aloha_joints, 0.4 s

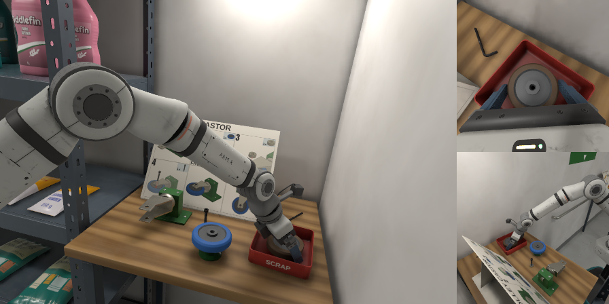R joints 22 45 81 -13 23 -160, 749 -293 21, 45 -27 -85, -52 -86 0, 105. Torso joints 423. Base. Camera 148 -485 469, 79 53 -32, 58 -81 10
[0.376, 0.789, 1.409, -0.224, 0.404, -2.792, 0.96, 0.423, 0.000, 0.000, 0.000]

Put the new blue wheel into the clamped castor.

[0.376, 0.727, 1.383, -0.187, 0.491, -2.834, 1.00, 0.423, 0.000, 0.000, 0.000]
